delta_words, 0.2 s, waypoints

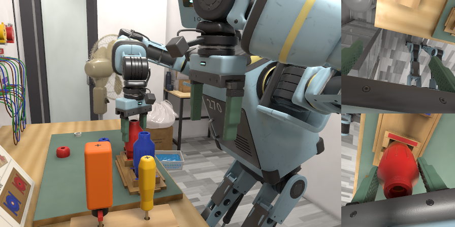R -103 267 732, 0 100 0, -61 0 -79, 62. L 80 127 432, 1 100 0, -37 0 93, 110. Base. Camera 383, 1 25 97, 100 -5 0

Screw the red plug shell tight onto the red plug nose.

R down 1 ccw 1 open 7 L right 0 B500500500
